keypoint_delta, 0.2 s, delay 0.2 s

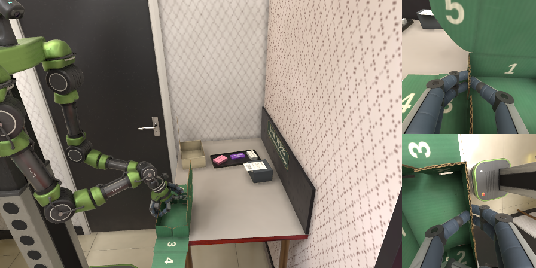R -248 871 938, -21 98 1, -98 -21 5, 0, tips 0 -5 144, 12 8 146, -12 9 147. L -159 883 1072, 88 48 -7, -8 0 -100, 0, tips 0 7 145, 12 -7 147, -12 -7 146. Base. Camera 1797, -3 45 89, 100 6 0

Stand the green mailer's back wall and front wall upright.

R506499501493499500493498500t500524485i500477488m500477488 L492517502511473495512474495t500477487i500524487m500521488 B500500500
